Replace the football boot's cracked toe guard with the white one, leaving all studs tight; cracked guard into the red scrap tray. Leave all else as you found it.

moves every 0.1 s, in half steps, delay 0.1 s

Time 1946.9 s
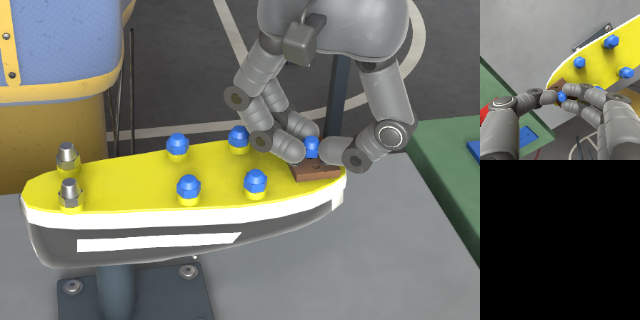C538 R521597381500600500411500545006t500483659i515511661m485512661e417464396

Rt500500499i500499499m500498499
R500498503500498500500t500503498i500499498m500497498
R502498501500496500500t500505498i500498498m500495498
R502498501500496500500m500496498
R500498503500496500500t500502499i500498499m500497499
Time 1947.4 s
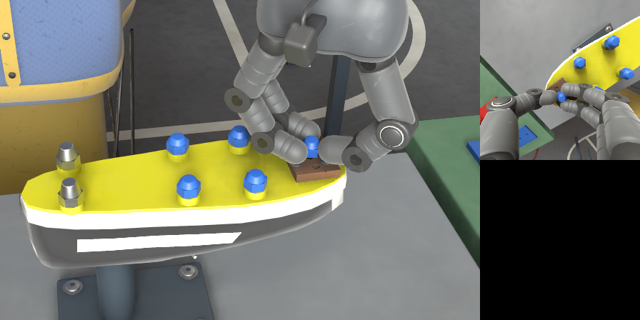C538 R521597381500600500410500544004t500485658i515511660m485512660e417464396

Rt500499500i500499500m500499500
Rt500498500i500501500m500501500
Rt500497500i500502500m500503500
Rt500496500i500504500m500504500
Rt500495500i500505500m500505500
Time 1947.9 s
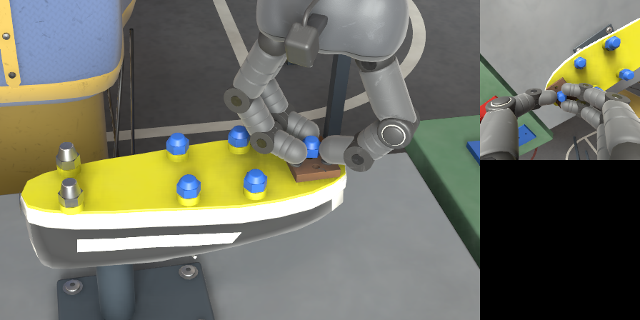C538 R521597381500600500410500543007t500483658i515512660m485513661e417464396

Ri500509500m500508500
Ri500507500m500506500
Ri500504500m500503500
hold
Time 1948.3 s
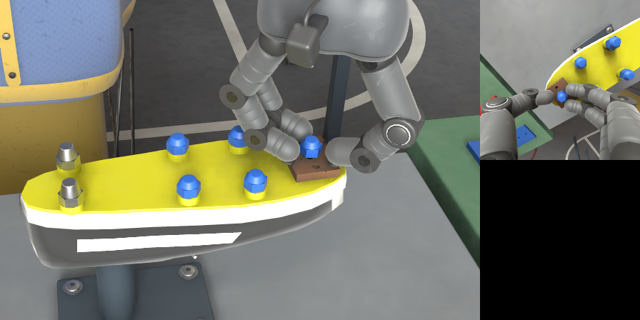C538 R521597381500600500410500543019t500479658i515520660m485520661e417464396

hold
R499498502498502499500
R499498502498504499500t500505501i500496500m500495500
R499498502500504500500t500506501i500495500m500494500
Rt500505500i500495500
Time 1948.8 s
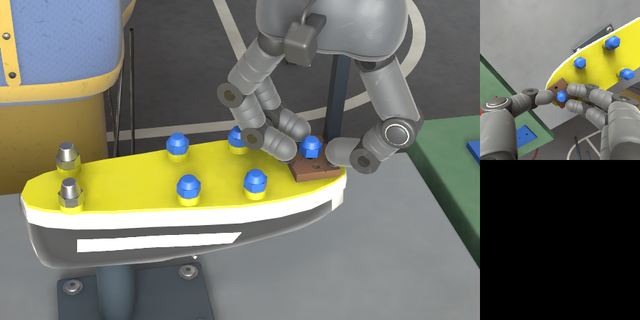C538 R521597381500600499410501544019t500479659i515520660m485520660e416464396

Rt500504500i500495500m500494500
Rt500503500i500495500m500494500
Rt500498500i500495500
Ri500495500m500494499
